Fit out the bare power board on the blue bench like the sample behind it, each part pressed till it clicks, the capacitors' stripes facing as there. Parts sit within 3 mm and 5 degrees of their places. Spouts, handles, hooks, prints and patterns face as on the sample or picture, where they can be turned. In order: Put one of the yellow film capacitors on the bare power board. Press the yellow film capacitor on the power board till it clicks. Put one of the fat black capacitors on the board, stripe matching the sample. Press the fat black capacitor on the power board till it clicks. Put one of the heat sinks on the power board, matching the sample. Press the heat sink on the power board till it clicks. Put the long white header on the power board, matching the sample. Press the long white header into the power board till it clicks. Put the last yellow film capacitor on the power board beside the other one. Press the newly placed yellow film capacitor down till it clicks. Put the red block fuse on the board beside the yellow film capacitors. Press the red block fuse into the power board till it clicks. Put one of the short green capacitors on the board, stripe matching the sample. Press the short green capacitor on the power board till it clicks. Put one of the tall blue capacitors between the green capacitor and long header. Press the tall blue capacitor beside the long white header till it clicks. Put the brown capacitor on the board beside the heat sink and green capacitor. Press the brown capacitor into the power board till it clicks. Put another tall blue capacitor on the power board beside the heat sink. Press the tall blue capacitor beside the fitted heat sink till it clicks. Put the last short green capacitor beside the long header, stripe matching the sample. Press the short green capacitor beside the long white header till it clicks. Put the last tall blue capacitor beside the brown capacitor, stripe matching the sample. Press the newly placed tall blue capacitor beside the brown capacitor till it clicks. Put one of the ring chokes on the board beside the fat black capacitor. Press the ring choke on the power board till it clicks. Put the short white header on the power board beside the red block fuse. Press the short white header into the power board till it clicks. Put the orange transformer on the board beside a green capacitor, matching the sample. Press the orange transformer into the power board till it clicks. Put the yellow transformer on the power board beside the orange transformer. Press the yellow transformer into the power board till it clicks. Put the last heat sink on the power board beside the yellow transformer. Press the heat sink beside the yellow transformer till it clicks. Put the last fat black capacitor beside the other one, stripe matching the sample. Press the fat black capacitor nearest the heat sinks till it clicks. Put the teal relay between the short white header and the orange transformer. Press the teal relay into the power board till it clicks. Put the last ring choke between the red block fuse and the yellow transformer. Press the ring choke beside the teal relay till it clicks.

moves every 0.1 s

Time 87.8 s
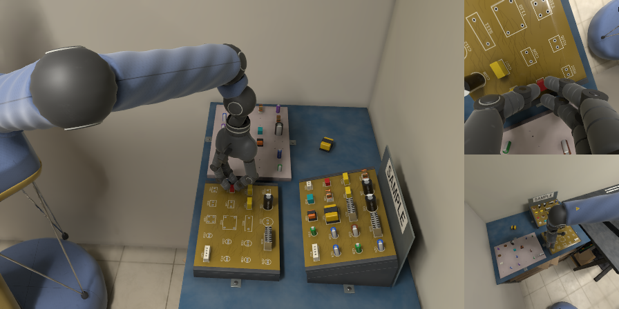C542 R502720470495600498414497551002t500486676i515513678m485509677e443592393

R498499500500495500500
R498499500
hold
hold
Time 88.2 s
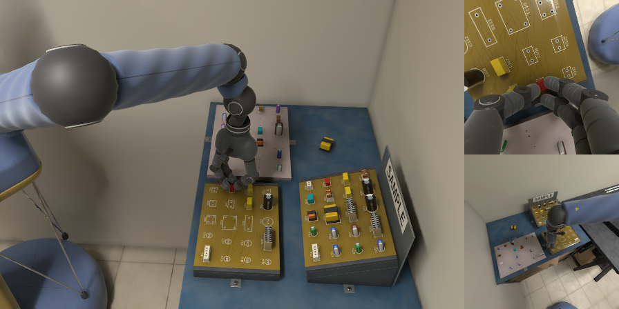C542 R502721470495600497412497547002t500486676i515513678m485509677e443591393

hold
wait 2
R499499501
hold
R499499500
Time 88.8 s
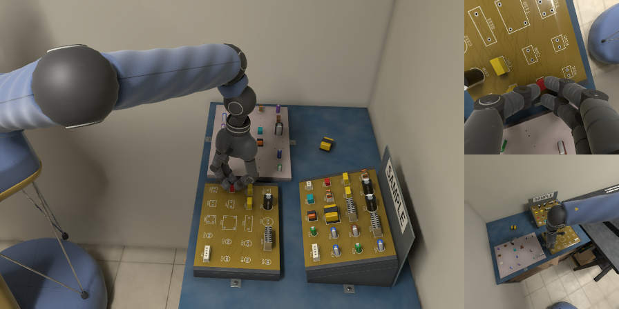C542 R502721470495600497412497547002t500486676i515513678m485509677e443591393

hold
hold
Rt500501500i500499500
Rt500501500i500499500
Rt500498500i500501500m500502500
